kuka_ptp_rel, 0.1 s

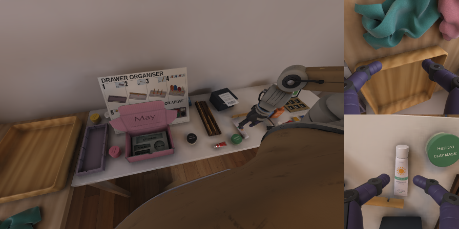R joints 81 103 -107 120 -63 -18 34, 173 -548 70, 5 -11 -99, 33 94 -9, 34, tips 0 -25 146, 0 25 146. L joints 94 76 -99 136 -85 -27 38, 326 440 162, 36 19 -91, 31 90 31, 59, tips 0 38 146, 0 -37 147. Torso joints 549. Base. Head -32 52. Camera 80 -40 611, 52 -33 -79, -53 -85 0

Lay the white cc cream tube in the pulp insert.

R: PTP_REL {A1 -0.54, A2 -0.69, A3 -1.18, A4 -1.01, A5 1.84, A6 -0.32, A7 -0.64}
L: GRIP(59.3)
